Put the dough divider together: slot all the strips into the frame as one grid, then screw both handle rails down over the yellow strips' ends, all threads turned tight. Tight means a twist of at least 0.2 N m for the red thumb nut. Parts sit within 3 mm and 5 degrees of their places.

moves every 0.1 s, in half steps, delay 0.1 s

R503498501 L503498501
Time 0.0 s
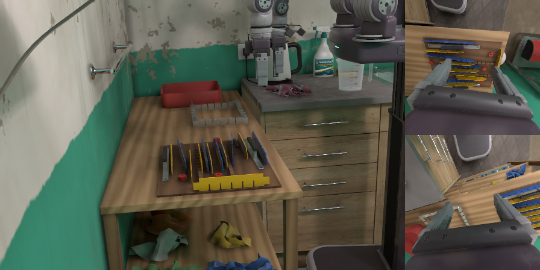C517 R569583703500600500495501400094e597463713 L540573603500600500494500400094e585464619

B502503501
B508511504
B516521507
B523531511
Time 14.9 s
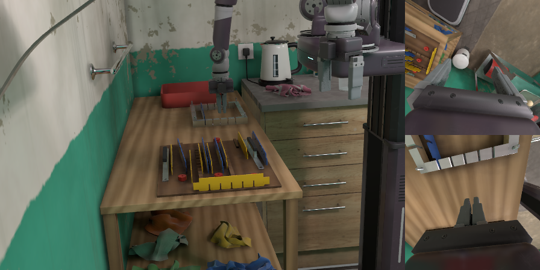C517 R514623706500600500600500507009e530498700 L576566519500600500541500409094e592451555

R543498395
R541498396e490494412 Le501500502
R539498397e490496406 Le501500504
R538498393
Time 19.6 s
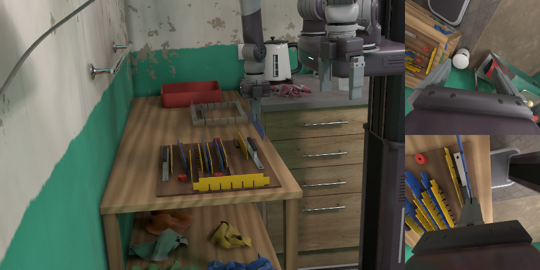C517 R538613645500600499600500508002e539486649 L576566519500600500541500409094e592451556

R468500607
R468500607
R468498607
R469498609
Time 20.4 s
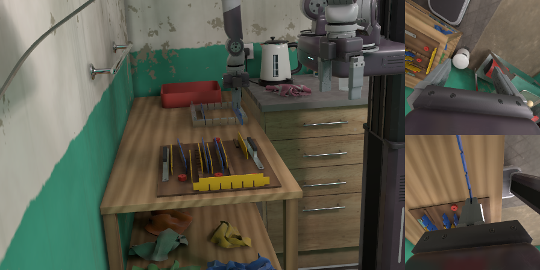C517 R525613690500600499600500508002e531487691 L576566519500600500541500409094e592451556

R470496587
R471496585e507502531 Le498496494
R470498594
R469498604
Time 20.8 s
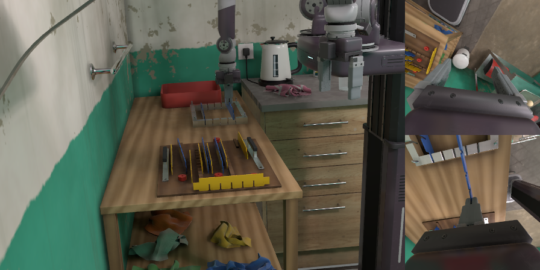C517 R519613709501600500600499508002e533488705 L576566519500600500541500409094e591451555

R470498606
R469500609
R470500606501502502500
R469498604
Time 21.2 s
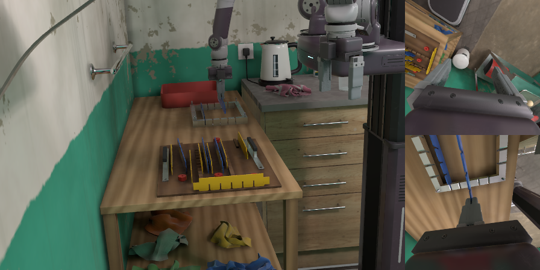C517 R512613732501600499600499507002e536494718 L576566519500600500541500409094e591451555

R469498604
R469502603
R469508598
R475520583
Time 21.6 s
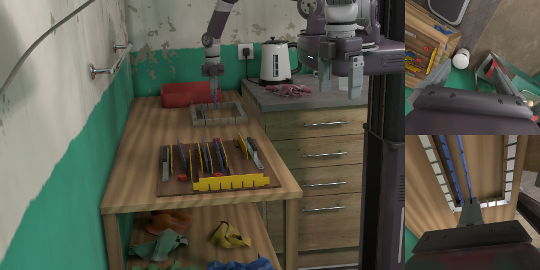C517 R506613751500600499600500507002e538501725 L576566519500600500541500409094e591451555

R483538559
R491548535
R495542515
R499526503
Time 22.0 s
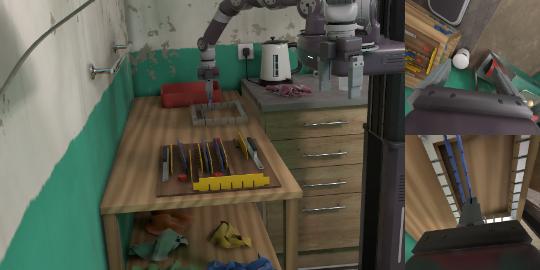C517 R502622765501600499600499506002e539519731 L576566519500600500541500409094e591451555

hold
hold
hold
hold
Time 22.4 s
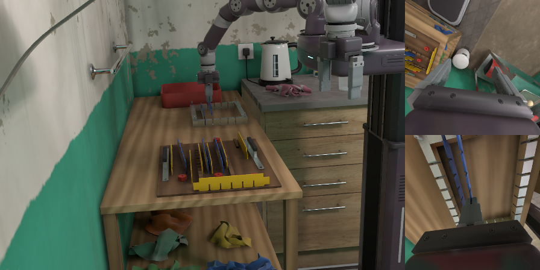C517 R502624765500600500600500506002e539520731 L576566519500600500541500409094e591451555

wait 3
R501496497
hold
hold
R504506499
R503514497
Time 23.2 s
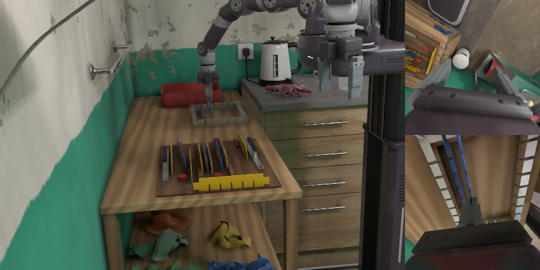C517 R502624765500600500600500507002e539520731 L576566519500600500541500409094e591451555

R503522497
R501528497
R502528499
R502528499
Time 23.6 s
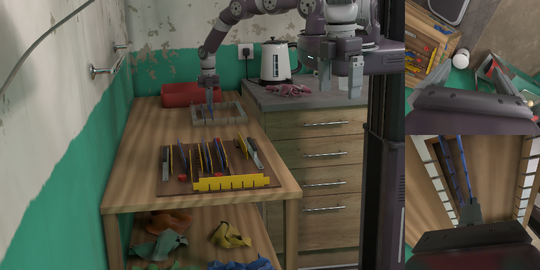C517 R502630765500600499600500507002e539526731 L576566519500600500541500409094e591451555

R502524499
R502516499
hold
hold
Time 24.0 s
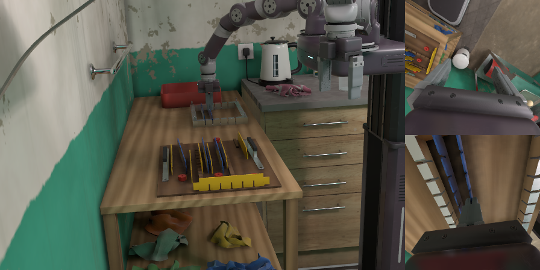C517 R502634765500600500600500507002e539530730 L576566519500600500541500409094e591451555

hold
R504502499499500498510
R504502499499500498507
hold
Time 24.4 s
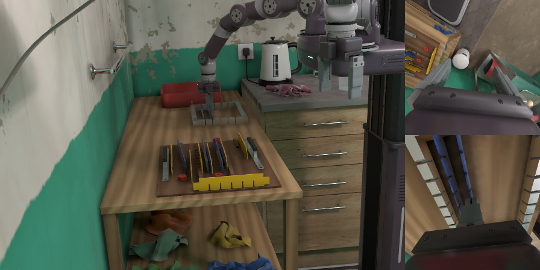C517 R502634765501600500600499507011e539530730 L576566519500600500541500409094e591451555

hold
R502490499
R501478497
R500460494
